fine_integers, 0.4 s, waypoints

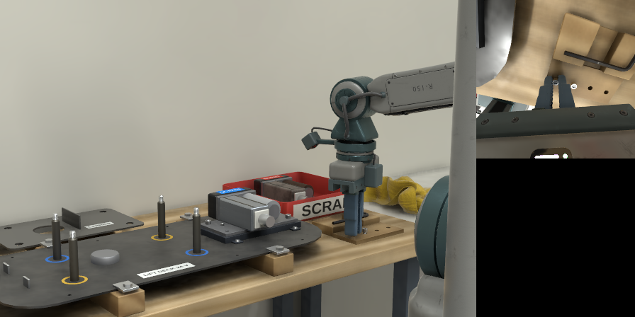R 530 -203 824, 0 0 -100, 48 -88 0, 8. Camera -496 608 1192, 85 -49 -19, -49 -87 0
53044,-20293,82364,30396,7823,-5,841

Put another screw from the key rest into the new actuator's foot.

53066,-20301,83790,29976,9307,0,21
